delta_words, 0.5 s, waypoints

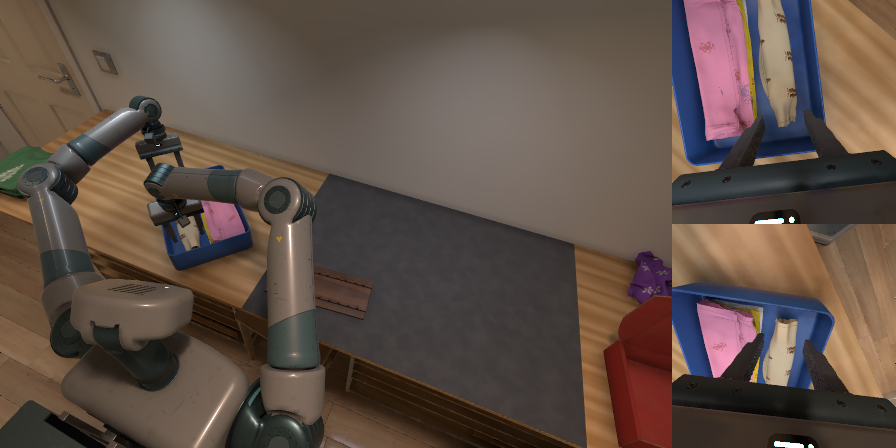R -417 834 704, -10 97 20, -90 0 -43, 66. L -523 835 919, 12 96 -24, -90 0 -44, 66. Base. Camera 1820, 3 74 67, 100 -3 0

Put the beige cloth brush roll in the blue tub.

R right 2 up 52 near 5 tipaway 0 L left 2 up 52 away 4 tipaway 0 B500500500
